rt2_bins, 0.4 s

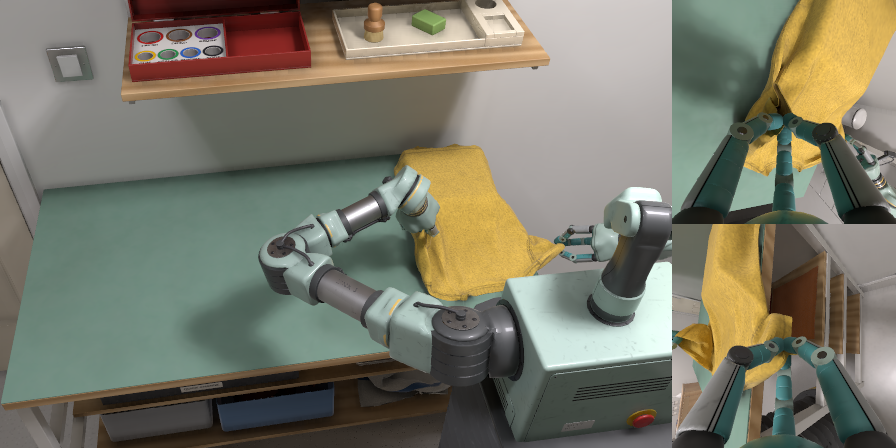R 518 -217 788, 55 65 -53, -35 -40 -85, 0, tips 0 -7 147, 6 3 148, -9 5 148. L 523 134 892, 40 -33 -86, 75 -42 51, 0, tips 0 7 148, 7 -6 148, -8 -4 148. Base. Camera -551 503 1993, 70 -11 -70, -14 -99 1

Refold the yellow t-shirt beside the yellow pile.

0 128 123 132 128 128 128 187 128 128 128 128 128 128 128 128 128 125 121 150 132 119 111 186 128 128 128 128 128 128 128 128 128 128 128 128
